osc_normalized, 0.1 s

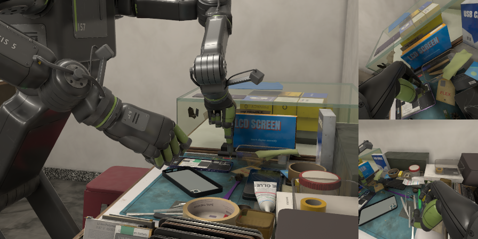R 370 -243 135, 0 65 -76, 100 0 0, 16, tips 17 25 107, 17 69 108, 6 44 74, -10 40 66, -21 39 59. L 430 91 84, 8 5 -100, 4 -100 -5, 1, tips 17 -34 124, 16 -56 126, 6 -45 62, -10 -44 55, -20 -38 54. Base. Camera 609 -901 349, -29 93 -21, 95 30 -1

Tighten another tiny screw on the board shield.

[0.000, 0.000, 0.000, 0.000, 0.000, 0.000, 0.66, 0.000, 0.000, 0.000, 0.000, 0.000, 0.000, 0.000, 0.000, 0.000, 0.000, 0.000, 0.000, 0.000, 0.000, 0.000, 0.001, 0.000, 0.016, 0.000, 0.000, 0.000, 1.00, 0.000, 0.000, 0.000, 0.000, 0.000, 0.000, 0.000, 0.000, 0.000, 0.000, 0.000, 0.000, 0.000, 0.000, 0.000, 0.000, 0.000, 0.000]
